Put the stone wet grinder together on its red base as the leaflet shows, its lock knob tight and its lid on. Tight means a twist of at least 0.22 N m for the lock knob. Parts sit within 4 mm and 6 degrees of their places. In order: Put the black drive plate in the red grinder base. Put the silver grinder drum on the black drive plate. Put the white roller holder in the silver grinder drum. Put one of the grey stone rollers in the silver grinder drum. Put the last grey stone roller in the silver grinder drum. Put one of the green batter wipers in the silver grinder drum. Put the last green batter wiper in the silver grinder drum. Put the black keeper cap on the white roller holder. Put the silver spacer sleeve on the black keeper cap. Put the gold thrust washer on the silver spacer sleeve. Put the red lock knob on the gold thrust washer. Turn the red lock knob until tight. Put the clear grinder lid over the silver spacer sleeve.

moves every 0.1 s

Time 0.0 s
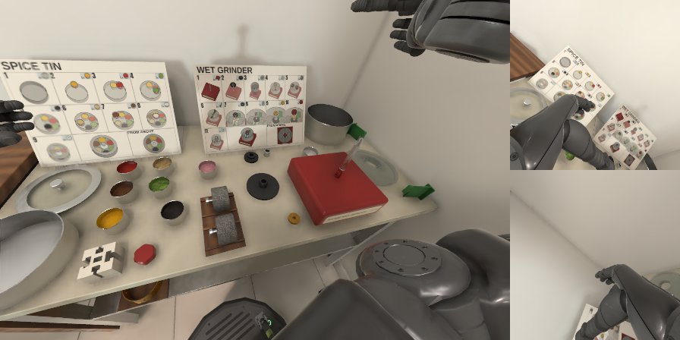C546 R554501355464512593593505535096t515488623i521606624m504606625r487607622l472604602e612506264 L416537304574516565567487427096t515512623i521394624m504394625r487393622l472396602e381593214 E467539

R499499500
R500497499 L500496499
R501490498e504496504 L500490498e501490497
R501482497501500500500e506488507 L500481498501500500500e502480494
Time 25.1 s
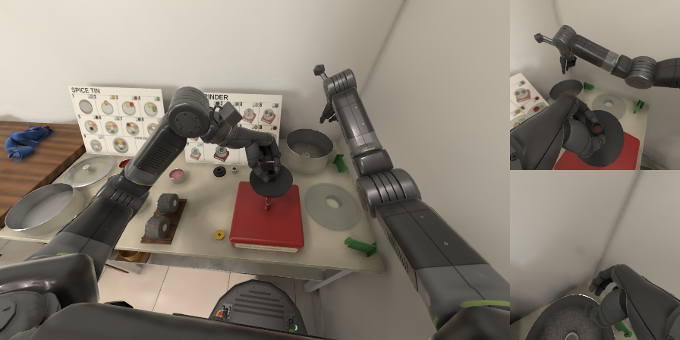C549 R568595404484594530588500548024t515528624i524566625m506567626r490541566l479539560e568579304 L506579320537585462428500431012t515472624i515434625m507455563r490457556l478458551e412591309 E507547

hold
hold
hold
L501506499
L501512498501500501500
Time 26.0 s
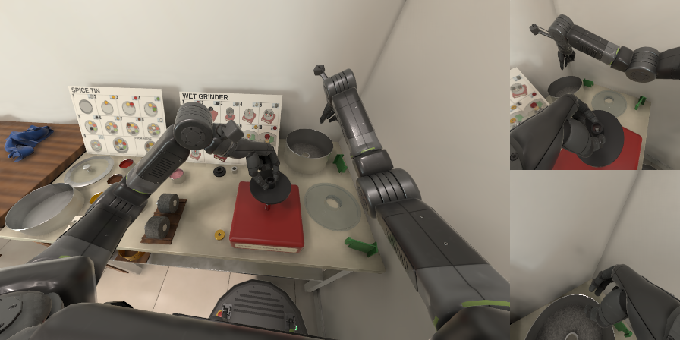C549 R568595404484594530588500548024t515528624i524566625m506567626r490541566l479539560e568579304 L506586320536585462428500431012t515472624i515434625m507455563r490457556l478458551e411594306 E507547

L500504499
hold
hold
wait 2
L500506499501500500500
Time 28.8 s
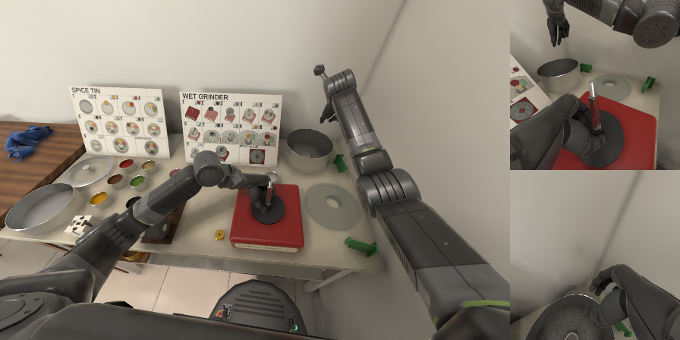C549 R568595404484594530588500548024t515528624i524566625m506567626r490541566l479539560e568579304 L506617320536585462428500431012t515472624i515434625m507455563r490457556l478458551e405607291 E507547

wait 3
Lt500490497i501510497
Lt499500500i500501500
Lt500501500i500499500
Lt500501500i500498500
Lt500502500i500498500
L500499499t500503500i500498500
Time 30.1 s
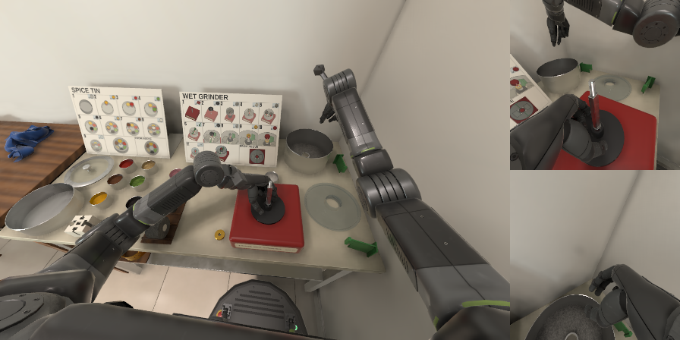C549 R568595404484594530588500548024t515528624i524566625m506567626r490541566l479539560e568579304 L506618320536585462428500431028t515482624i515424625m507456569r490459561l478460555e405607291 E507547

Lm499500505r500500504l500500503
Lm499501504r500500502l500500502
Lr500500502
hold
L499495501m500500501r500501501l501500501
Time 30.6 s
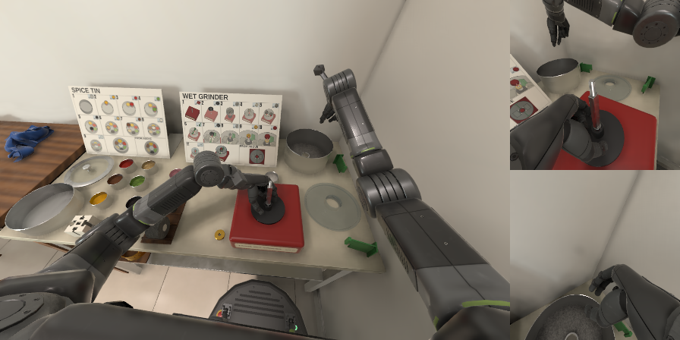C549 R568595404484594530588500548024t515528624i524566625m506567626r490541566l479539560e568579304 L506618320536585462428500431028t515483624i515424625m506457573r490459564l478460558e405607291 E507547

L496489504r500501501
L492480508
L488472511r500501501l500501501
L486467513r500500501
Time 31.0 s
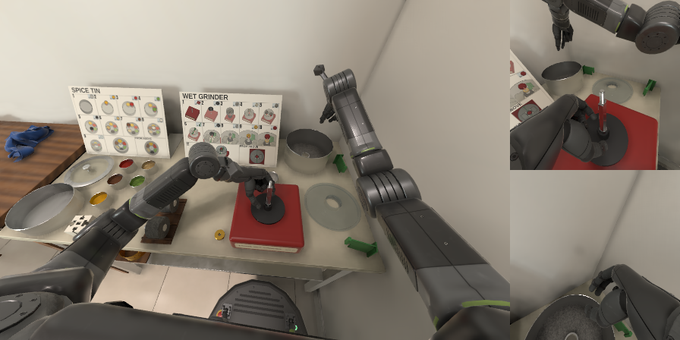C549 R568595404484594530588500548024t515528624i524566625m506567626r490541566l479539560e568579304 L504613323536585462428500431028t515483624i515423625m506457574r490460565l479460559e404604294 E507547

L485465514
L487467513
L489472511
L493481507
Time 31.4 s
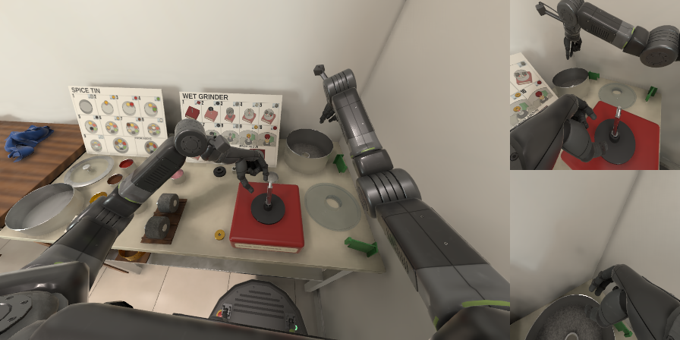C549 R568595404484594530588500548024t515528624i524566625m506567626r490541566l479539560e568579304 L498599329536585463428500431028t515483624i515423625m506457574r490460566l478461560e403598299 E507547

L497491503
L499497500
hold
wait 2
Lt500503500i501496501m500500504
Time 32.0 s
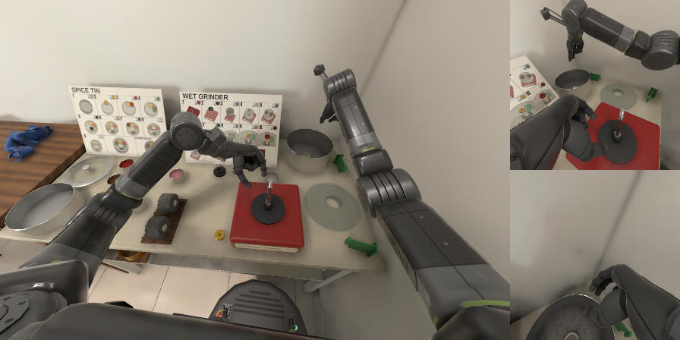C549 R568595404484594530588500548024t515528624i524566625m506567626r490541566l479539560e568579304 L497596330536585462428500431028t515483624i515423625m506457574r490460566l478461560e403596299 E507547

Lt500512501i502487502m499496521
Lt500522500i505479500m499475542
Lt500525498i505477498m499452544
Lt500519498i506484498m501443529
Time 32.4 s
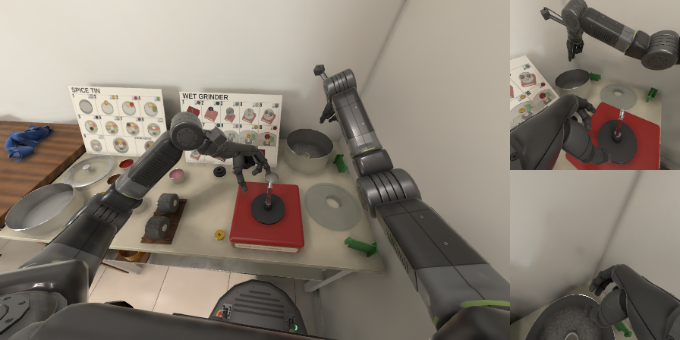C549 R568595404484594530588500548024t515528624i524566625m506567626r490541566l479539560e568579304 L497596330536585462428500431057t515498625i518407627m505446607r490460566l478461560e403596299 E507547

hold
Li503498499m501480501
hold
hold
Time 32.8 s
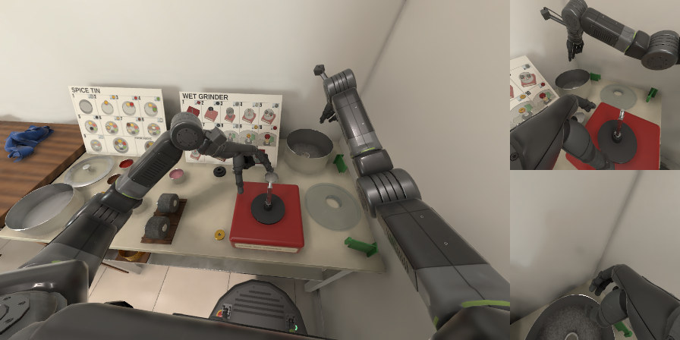C549 R568595404484594530588500548024t515528624i524566625m506567626r490541566l479539560e568579304 L497596330536585462428500431096t515512623i523398625m506395625r490460566l478461560e403596299 E507547

R503502500 L507501508502502502500t500492502i500501500m500503500
R505506502500500501500 L515503519505503504500t500486502i500506500m500509500
R507509503 L524505532507505506500t500484501i500508499m500512500
R507509503 L530507540509505508500t500489500m500512500
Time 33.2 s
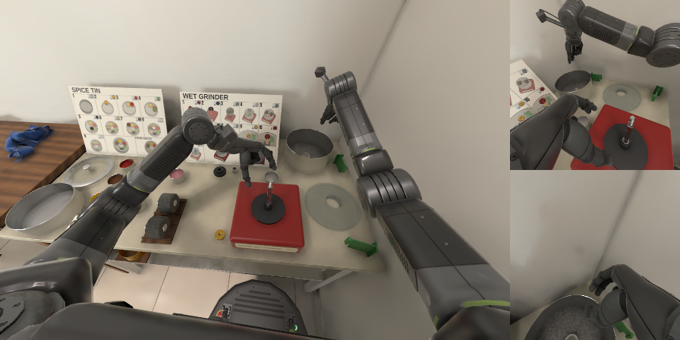C549 R570597405483594530588500548024t515528624i524566625m506567626r490541566l479539560e569579304 L501598337531589465425500434081t515500625i523405626m506402625r490460566l478461560e409595305 E507547

R508509502 L533508545511506509500t500491499i501508499m501512500
R508510502 L535508547512506509500t500489500i501511500m501512500
R509511503 L534509547512507508500t500487500i500513500m500512500
R508512503 L535509547513507508500t500488500i500512500m500512500
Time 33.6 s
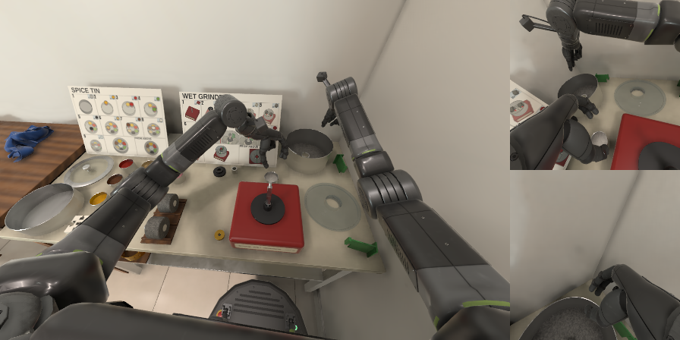C549 R572601406483594530588500548024t515528624i524566625m506567626r490541566l479539560e569580304 L513601353519595475420500440059t515489624i524415625m507416625r490460566l478461560e427588314 E507547

R508511503 L534509547513506508500t500491500i500512500m500512500
R507510502 L534509547513506508500t500491500i500512500m500512500
R506508502 L531508544512506507500t500501500i500501500m500501500
R505506501 L528507539512505506500t500493499i499503500m500504499r500500499l500499499
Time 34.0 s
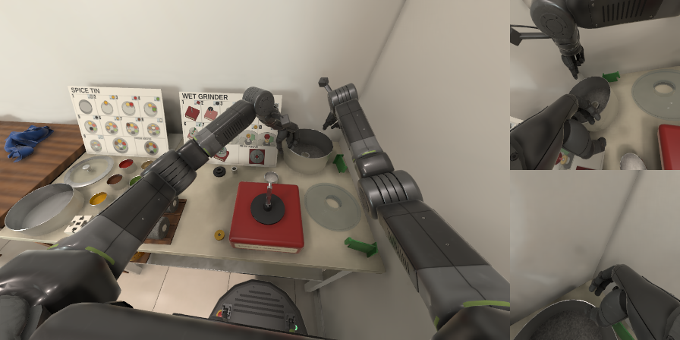C549 R575606407483594530588501548024t515528624i524566625m506567626r490541566l479539560e569580304 L526606373506599489415499448032t515477625i524430625m506430626r490460566l478461560e446578320 E507547

R504505501 L521505530510504504500t500498500i500504500m500503500r500501500l501500500
R503504501 L514504520507503502500t500496500i500505500r500501500
L506501511504501501500t500498500i500502500m500501500r500500501e514488500
Lt501489498i499505499m500505498r500499498l500500498
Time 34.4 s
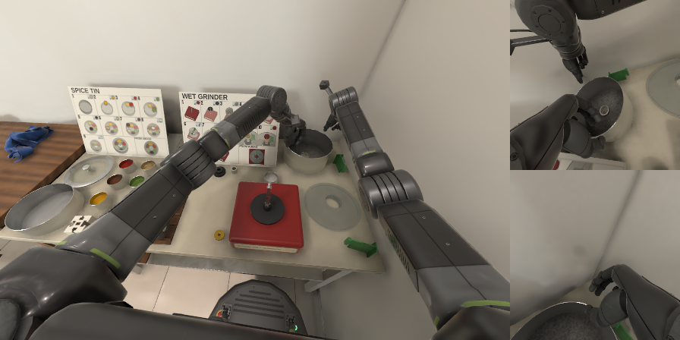C549 R577608408483594530588501548024t515528624i524566625m506567626r490541566l479539560e569579304 L533609385500600499412499453026t515474624i524433625m506433625r490460566l479461560e458571320 E507547

L499498500t500498500i500501500m500502500r500499500l500499500
Lt500494498i500504499m500504499r500500498l500499499
Lt499505501i501498500m500498501r500500501l500500501
hold
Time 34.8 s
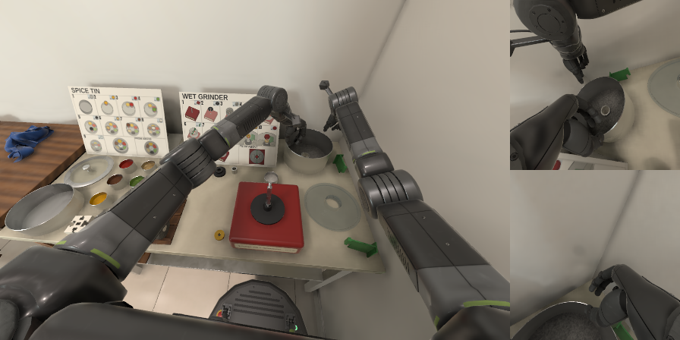C549 R577608408483594530588500548024t515528624i524566625m506567626r490541566l479539560e569579304 L534609385500600500412500452019t515470624i524435625m506435625r490460565l479461559e458571320 E507547

hold
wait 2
R498498498 L498498499
hold
hold
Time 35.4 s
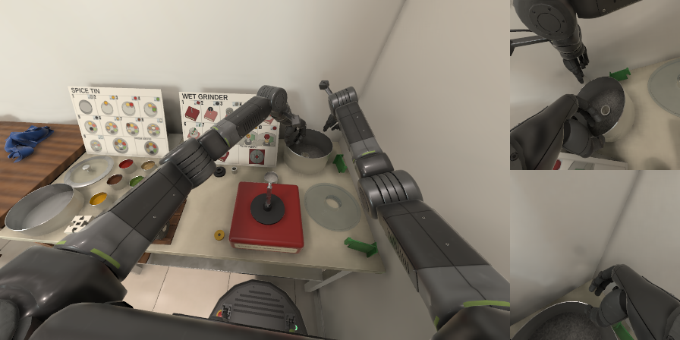C549 R577608408483594530588500548024t515528624i524566625m506567626r490541566l479539560e569580304 L533608385500600500412500452024t515473624i524434625m506434625r490460566l479461559e458571320 E507547

hold
R499507499 L499507499
R499516499 L499516499e499502500
R498525499 L499526499e498505499
R499527499 L498527500e499504499
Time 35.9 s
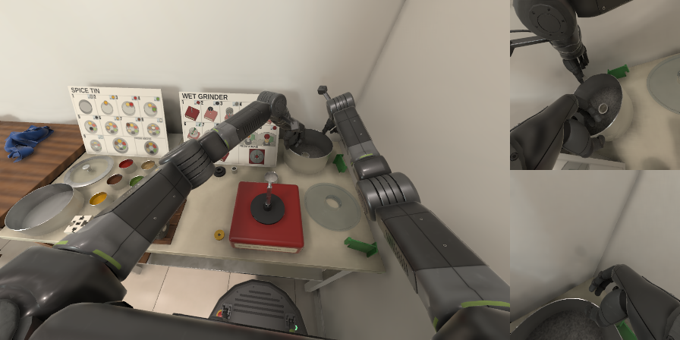C549 R577614408483594530588501548024t515528624i524566625m506567626r490541566l479539560e568581303 L533614385500600500412500452024t515473624i524434625m506434625r490460566l479461559e457572320 E507547

R499524499 L499525498e501506498
R499517498 L499517498
R499508498 L499509498
hold
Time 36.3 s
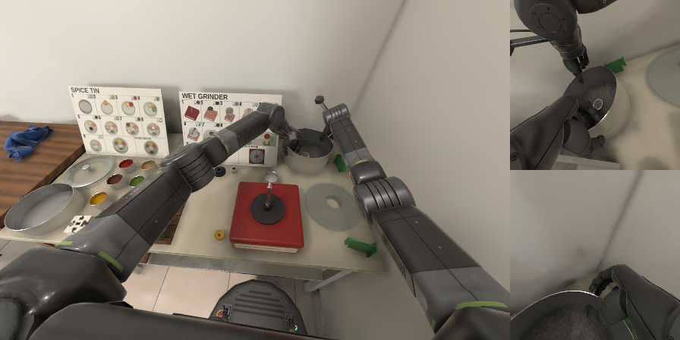C549 R576622408483594530588501548024t515528624i524566625m506567626r490541566l479539560e567584302 L533622385500600500412500452024t515473624i524434625m506434625r490460566l479461559e457574319 E507547

hold
hold
Rt500506500i500496500m500495500 Lt500494500i500504500m500505500
hold
Ri500495500m500494500 Lm500505500
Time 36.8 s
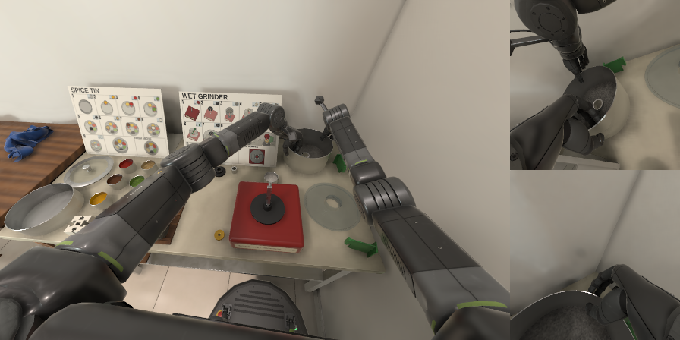C549 R577622408483594530588500548017t515531624i524564625m506563626r490541566l479539560e567584302 L533622385500600500412500452017t515469624i524437625m506437625r490460566l479461559e457574319 E507547

Rt500505500i500495500m500494500 Lt500495500i500504500m500505500
Ri500495500m500494500 Lt500496500i500504500m500505500
Rt500504500i500495500m500494500 Lt500496500i500504500m500505500
Rt500504500i500495500m500494500 Lt500495500i500504500m500505500
